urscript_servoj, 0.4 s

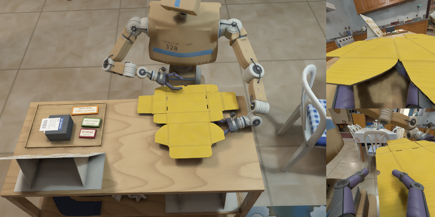R joints 27 36 -36 132 -54 -4 146, 269 -1 860, 2 96 -29, 100 -2 0, 55, tips 0 -36 146, 0 35 147. L joints 74 27 -69 29 -52 62 108, 590 172 868, 27 -95 -12, -96 -25 -15, 55, tips 0 36 146, 0 -35 147. Torso joints 369. Base. Camera 1399 56 2163, -58 -9 -81, -10 99 -4
servoj([0.4745, 0.6364, -0.6349, 2.3059, -0.9412, -0.0631, 2.5456]) # right
rq_move(143) # right
set_thumb([0.000, -0.036, 0.146]) # right
set_index([0.000, 0.035, 0.147]) # right
servoj([1.2990, 0.4707, -1.2072, 0.5050, -0.9001, 1.0773, 1.8822]) # left
rq_move(144) # left
set_thumb([0.000, 0.036, 0.146]) # left
set_index([0.000, -0.035, 0.147]) # left
set_torso([0.369])
set_base([0.000, 0.000, 0.0000])

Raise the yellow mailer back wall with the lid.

servoj([0.5398, 0.5357, -0.6332, 2.3072, -0.9061, -0.3489, 2.6748]) # right
set_index([0.000, 0.036, 0.147]) # right
servoj([1.2923, 0.4663, -1.2634, 0.4962, -0.7977, 1.1614, 1.8464]) # left
set_index([0.000, -0.036, 0.147]) # left
set_base([0.000, 0.000, -0.0002])
